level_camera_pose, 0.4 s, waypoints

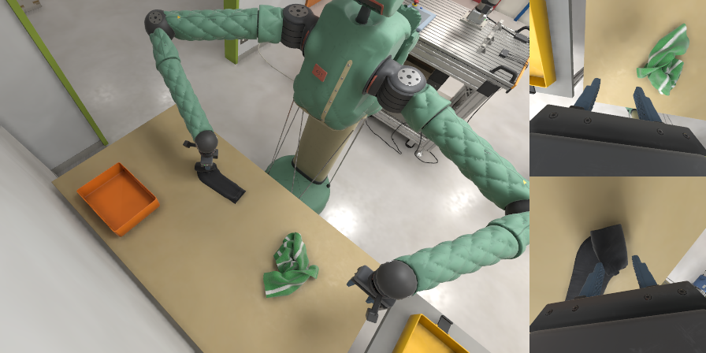R -149 1056 683, -6 98 19, -2 -19 98, 50. L 382 853 114, 0 100 0, -75 -1 66, 60. Base. Camera 1924, 9 86 50, 99 -10 0
R463764421494598519498481598050 L595713279500600500425499566060 B500500500

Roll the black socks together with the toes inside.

R463763429499599485509515599050 L595713278
